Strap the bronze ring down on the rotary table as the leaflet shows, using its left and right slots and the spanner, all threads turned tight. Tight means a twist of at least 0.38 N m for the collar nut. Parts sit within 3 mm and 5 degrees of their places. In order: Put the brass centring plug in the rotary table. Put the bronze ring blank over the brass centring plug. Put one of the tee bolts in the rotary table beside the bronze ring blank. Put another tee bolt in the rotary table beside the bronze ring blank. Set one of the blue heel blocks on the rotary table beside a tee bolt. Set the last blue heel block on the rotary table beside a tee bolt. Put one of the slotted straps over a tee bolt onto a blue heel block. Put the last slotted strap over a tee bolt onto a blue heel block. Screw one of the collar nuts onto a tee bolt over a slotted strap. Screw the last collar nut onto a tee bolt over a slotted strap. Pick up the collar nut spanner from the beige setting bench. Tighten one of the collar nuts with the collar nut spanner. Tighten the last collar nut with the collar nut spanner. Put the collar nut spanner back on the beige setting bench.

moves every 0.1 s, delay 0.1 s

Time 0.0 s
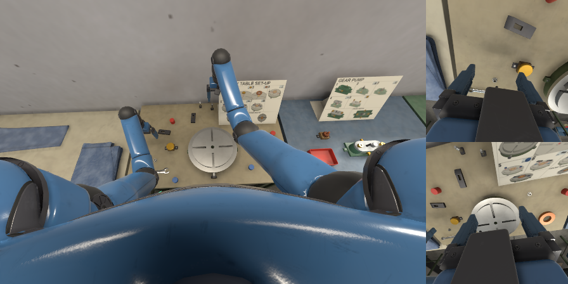C565 R510653386500600500600500505094e534620314 L404694348500600500600500505094e435644275

hold
R504503498 L505500498
R510509495 L512500496500500500493
R520516491 L523500493
R531522487 L535500490500500500495
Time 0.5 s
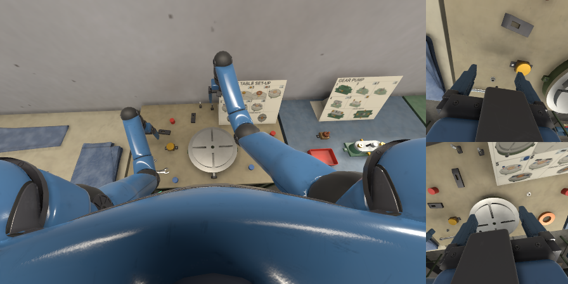C565 R513656384500600500600500505094e536621313 L408694347500600500600500505087e436645274

R540526481 L541502489
R547529476 L541504488
R550529473 L535507489
R550526471 L527510492500500500497
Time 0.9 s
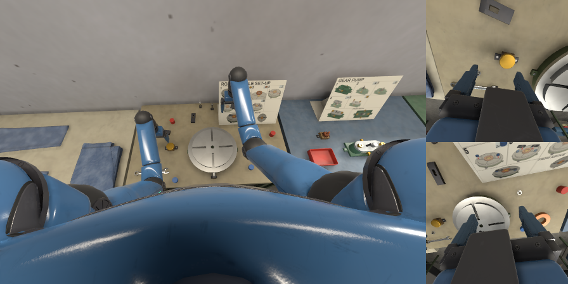C565 R531668376500600500600500505094e544632303 L424696342500600500600500505082e442648266

R549524468 L517511495
R548522466 L508511497
R548520465 L502507499500500499500
R549518464 L500503500
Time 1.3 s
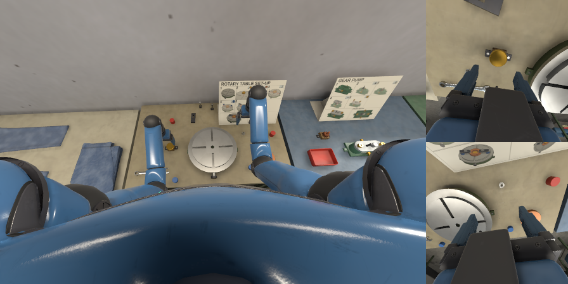C565 R553678361499600500600501505094e554642287 L431701340499600500600501505079e445649262

R549516464 L500500500
R548516463
R545514466
R540512470
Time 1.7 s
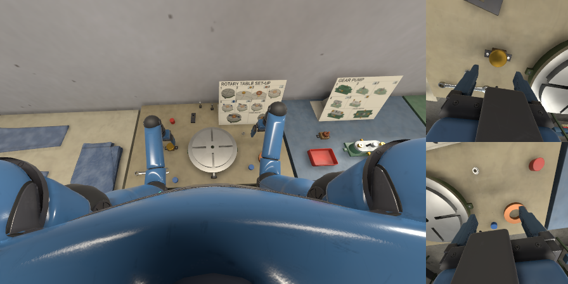C565 R575686345499600500600501505094e559648271 L431701341500600500600500505079e444649262

R533510475
R527508480
R520505486
R513503490
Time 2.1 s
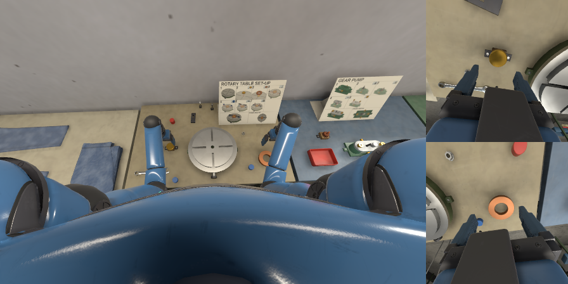C565 R589690335499600500600501505094e561649263 L431701341500600500600500505079e445649262

R507502495
hold
hold
R500499500 L500501500
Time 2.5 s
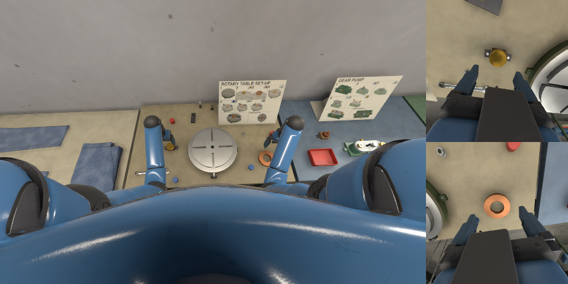C565 R591690333500600500600500505094e561650261 L431701341500600500600500505079e445649262

L500509500
L500519500500500500494
L500527500
L500529500500500500488
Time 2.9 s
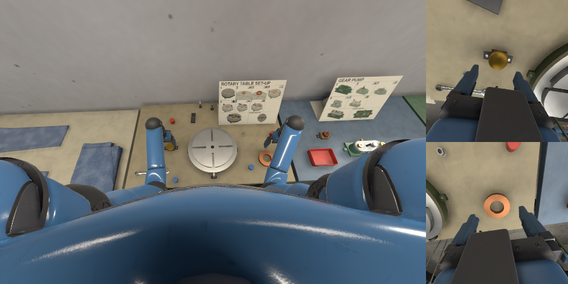C565 R591690333500600500600500505094e561650261 L431707341500600500600500505079e445649262

L500523500
L500514500
L500506500
hold
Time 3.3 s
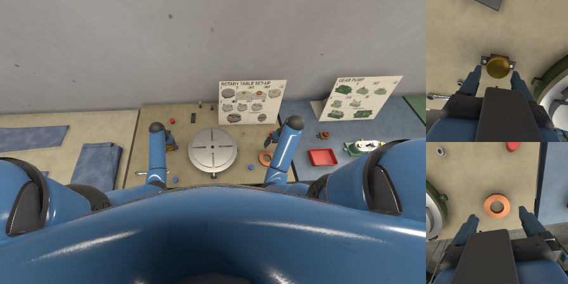C565 R591690333500600500600500505094e561650261 L431716341500600500600500505067e445649262

hold
L500500499
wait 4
L500500500500500500460
L500500500500500500460
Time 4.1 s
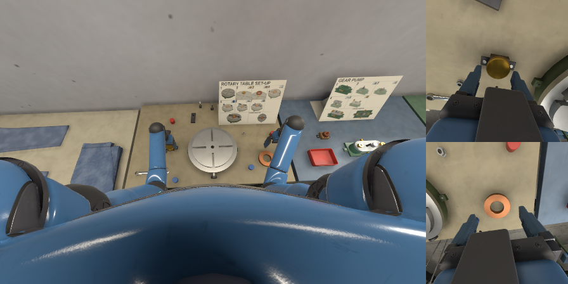C565 R591690333500600500600500505094e561650261 L431716340500600500600500505067e445649262

L500500500500500500460
hold
L500500500500500500460
L499501499500500500461
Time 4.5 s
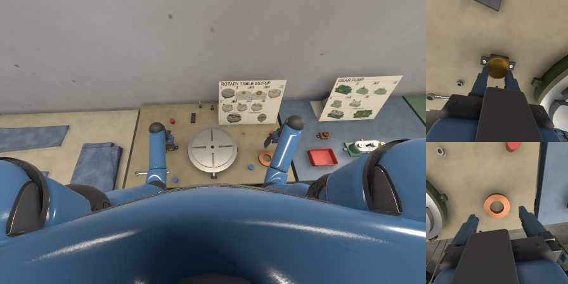C565 R591690333500600500600500505094e561650261 L431716341500600500600500505032e444649263

hold
hold
hold
hold
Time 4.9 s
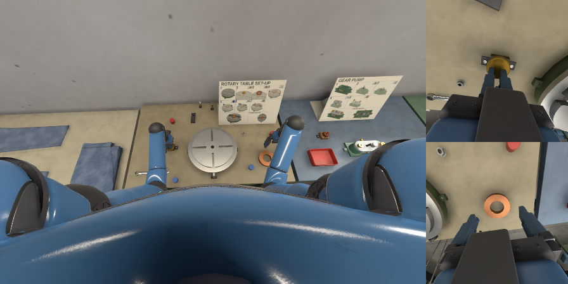C565 R591690333500600500600500505094e561650261 L431716341500600500600500505015e444649262

hold
hold
R500500500
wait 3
L501500503500500500519
L501499505500500500535
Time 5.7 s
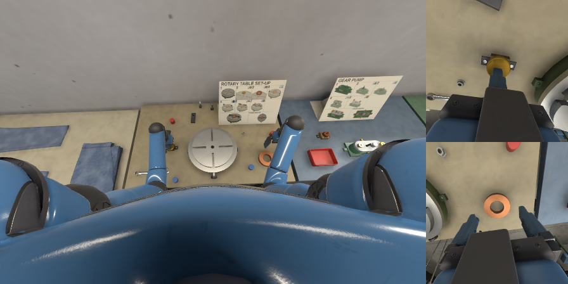C565 R591690333500600500600500505094e561650261 L431716341500600500600500505000e445649262

L500498506
L500497505500500500540
L500498503500500500540
L500499501500500500540
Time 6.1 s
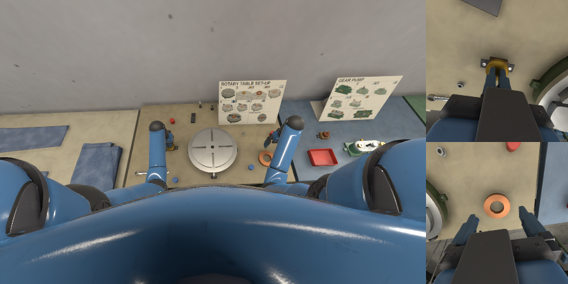C565 R591690333500600500600500505094e561650261 L431715343500600500600500505018e444648264

L500500500500500500540
L500500499500500500528
hold
hold
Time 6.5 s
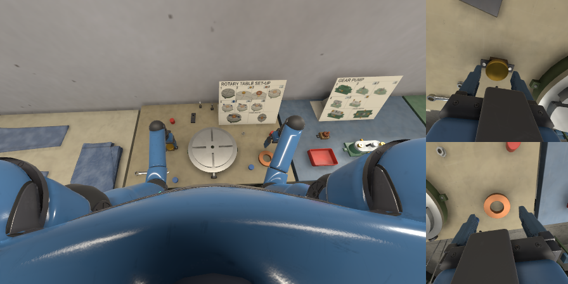C565 R591690333500600500600500505094e561650261 L431715343500600500600500505067e444648265

hold
L500500500
L500504500
L500507500
L500507500
L500506500
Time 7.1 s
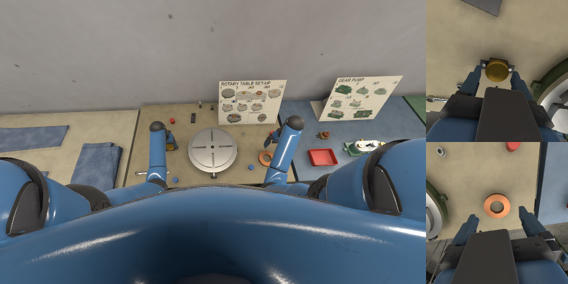C565 R591690333500600500600500505094e561650261 L431717343500600500600500505067e444648265

L500503500
hold
hold
hold
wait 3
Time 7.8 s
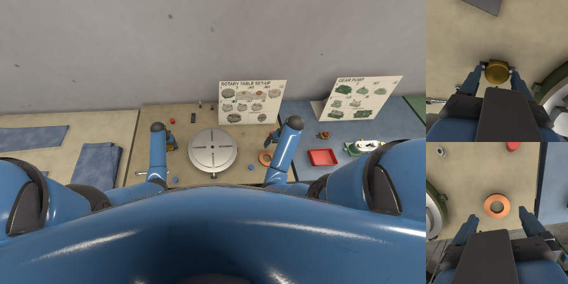C565 R591690333500600500600500505094e561650261 L431718343500600500600500505067e444648265

hold
L500499501500500500460
L500499501500500500460
L500500501500500500460
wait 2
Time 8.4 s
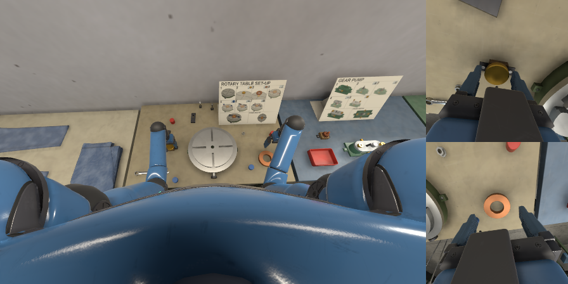C565 R591690333500600500600500505094e561650261 L431718343500600500600500505067e444648265

hold
L500499500500500500460
L500499500500500500490
L500499500500500500490
L500499500500500500490
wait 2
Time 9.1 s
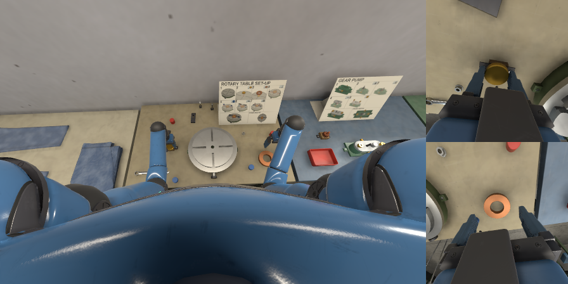C565 R591690333500600500600500505094e561650261 L431718343500600500600500505052e444648265

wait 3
L500490499
L501480499
L504472496500497500500
L510466490500495500500
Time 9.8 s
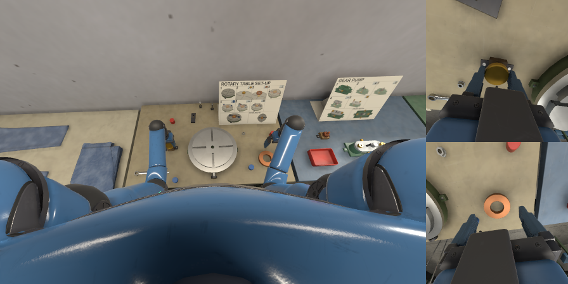C565 R591690333500600500600500505094e561650261 L431713343500600500600500505052e444648264

L523467479500492500500
L536473468500490500500
L544482459500490500500
L548488456499489500500
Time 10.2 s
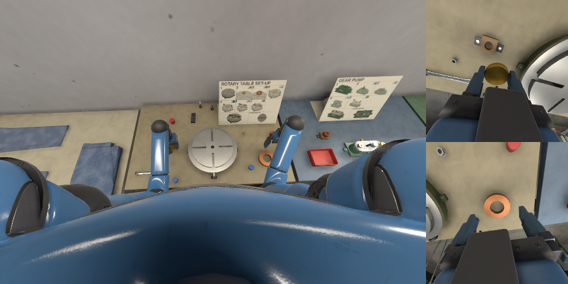C565 R591690333500600500600500505094e561650261 L443700332499600501598500518052e447650255

L546493458499489499500
L540497463500491499500
L533499470500493499500
L526499476499494499500
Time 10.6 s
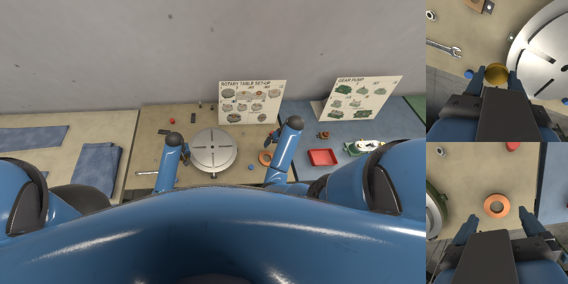C565 R591690333500600500600500505094e561650261 L462697315499600501595500532052e447650239

L518500483499495499500
L512500489
L506499495500499500500
hold
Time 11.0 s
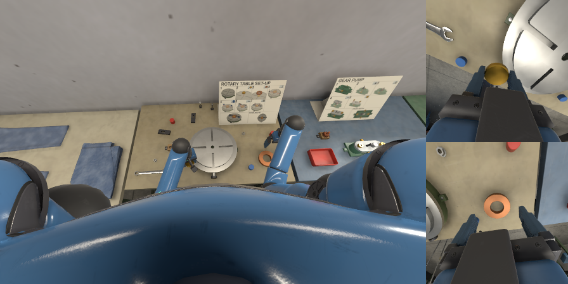C565 R591690333500600500600500505094e561650261 L469697309500600500593500538052e444650234

hold
L500500500 B500500499
B504500491
B511500475
L501499501 B519499459
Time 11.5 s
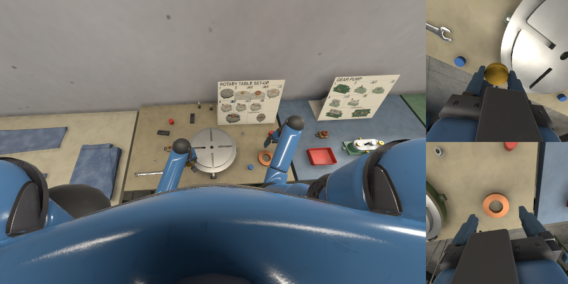C564 R591690333500600500600500505094e561650262 L469697309500600500592500538052e445650233

B525499447
B529499439
B530499436
B528498439
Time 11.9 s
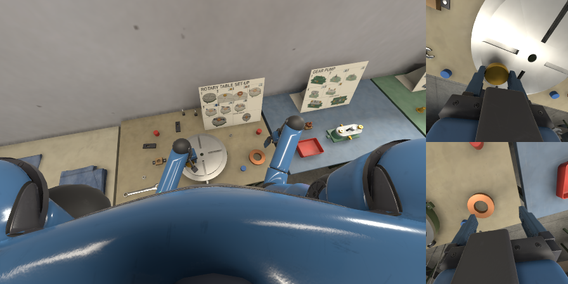C565 R591690333500600500600500505094e561650261 L469697309500600500592500538052e444650234

B523498446
B517499459
B510500476
hold
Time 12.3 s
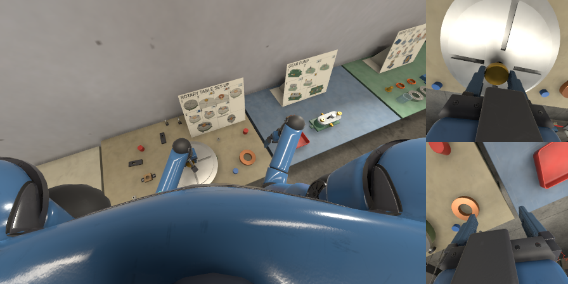C565 R591691332500600500600500505094e560650260 L469697308500600500592500538052e444650232

hold
hold
hold
hold
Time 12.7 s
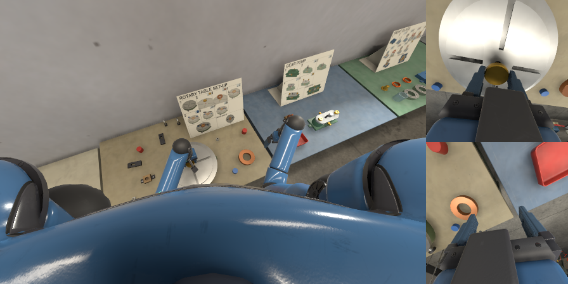C565 R591690333500600500600500505094e561650262 L469697309500600500592500538052e445650234

hold
R491501498500500500495 L501502502
R479501493500500500483 L500504503
R465504489 L499505501
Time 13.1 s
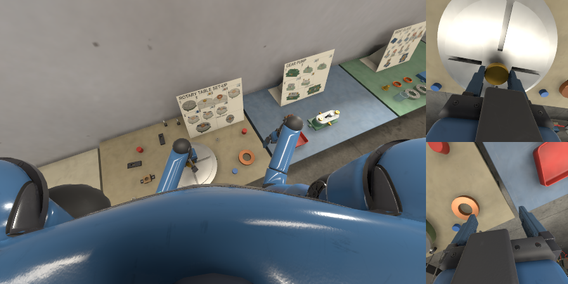C565 R588691332500600500600500505094e560650260 L469698309500600500592500538052e444650233

R456510487500500500471 L499504500
R458522487
R467533490500500500464
R480536494 L501499500
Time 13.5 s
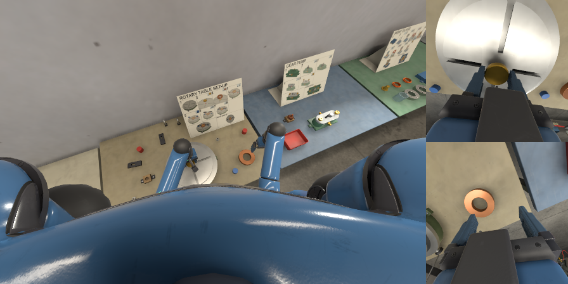C565 R572698327501600500600499505094e556651251 L469700310500600500592500538052e445650234

R491532497500500501461
R497524500
R498516500
R499507499
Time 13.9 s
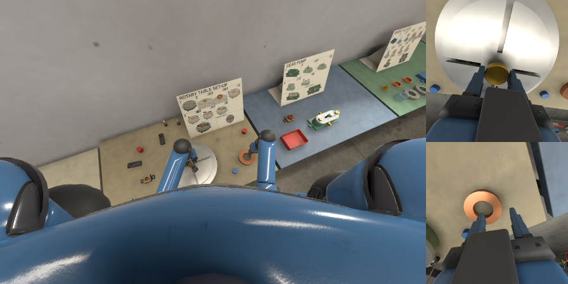C565 R567710326500600499600500505055e555651247 L469700309500600500592500538052e444650234

hold
hold
hold
L500503499
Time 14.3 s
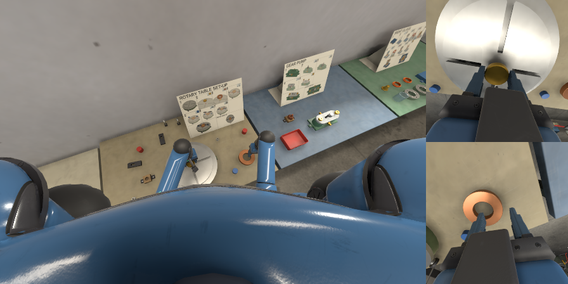C565 R567711326500600500600500505055e555651247 L469700310500600500592500538052e445650234

R500501500 L500506499
R500507500 L500505499500500499500
R500513500500500500492 L500504499
R500517500 L499505500
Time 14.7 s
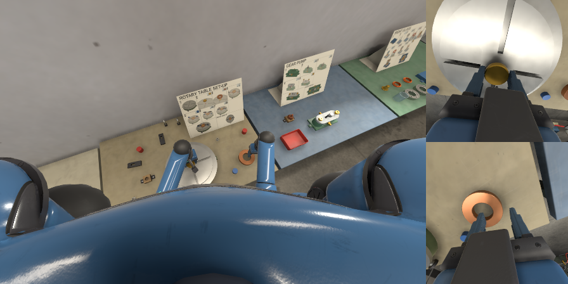C565 R567714326500600500600500505055e555651247 L469702309501600500592499538052e444650233

R500519500501500500488 L500506500
R500515500 L500508500
R500509499 L500507500
R500504500500500500500 L500503500
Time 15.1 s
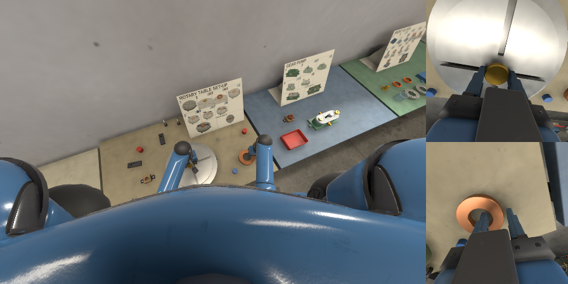C565 R567720326500600500600500505043e555651247 L469705309501600500592499538052e444650233

hold
hold
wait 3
R500500500500500500460 L500500500500500500513
R500500499500500500460
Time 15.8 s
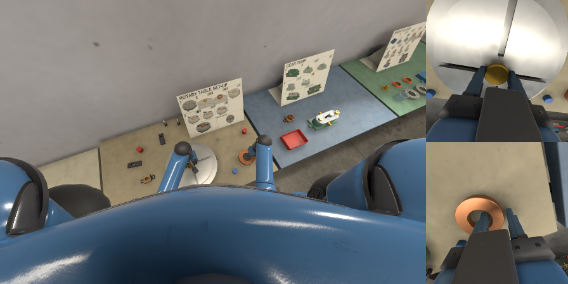C565 R567722326500600500600500505043e555651248 L469706309501600500592499538052e444650233

R500500500500500500460
R500500500500500500465
hold
hold
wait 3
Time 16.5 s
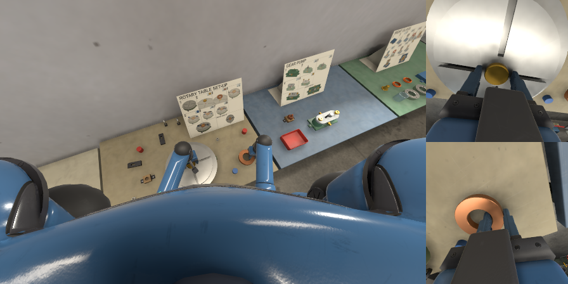C565 R567722326500600500600500505029e555651248 L469706309501600500592499538065e444650233

hold
R500491500 L499492500
R498481500 L497484500
R490468500 L487481500
R481457496 L474482499
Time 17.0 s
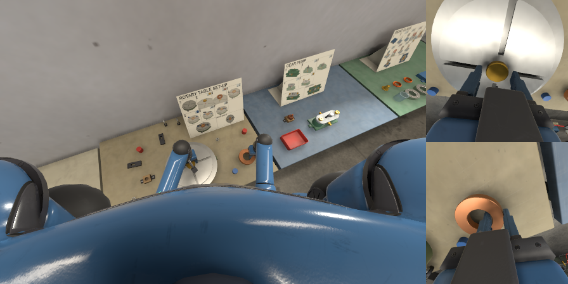C565 R566717325501600500600499505029e555651246 L468702309501600500593499538065e444650233

R470457494 L459484497
R461464492 L447487495
R454473491 L441491493
R451479491 L439494491
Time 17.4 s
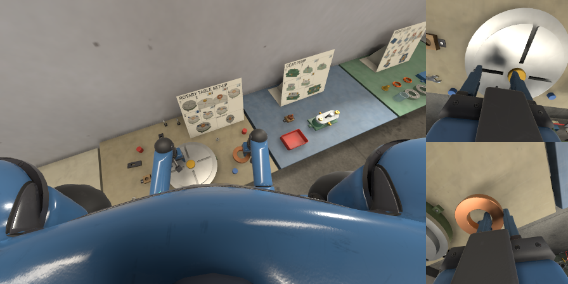C565 R552701323501600500600498505029e555650244 L449695308502600500592499538065e447649230

R450484491 L439496490
R449487491 L439497488
R448489491 L439497485
R447491490 L439498483
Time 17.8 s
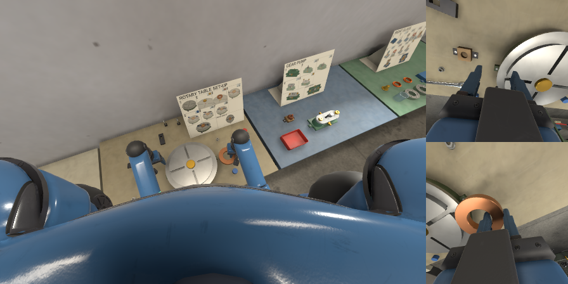C565 R530696319502600500600498505029e557650244 L422693303502600500592498538065e453649231

R447492490 L441499481
R447493490 L443499480
R447494490 L449500480
R448496490 L457500481
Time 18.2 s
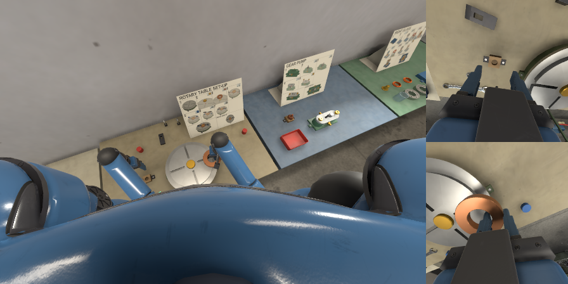C565 R508695314502600500600498505029e554651250 L397693295502600500592498538065e452650239

R450497491 L466500484
R454497492 L473500487
R462498493 L481499490
R470499495 L489499493
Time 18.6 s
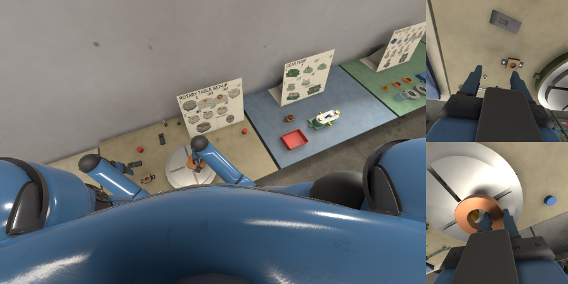C565 R487695311502600500600498505029e546650257 L383693289501600500592499538065e447651244

R479500497 L495500496
R487500498 L499499499500500501500
R494499498 L501499500
hold
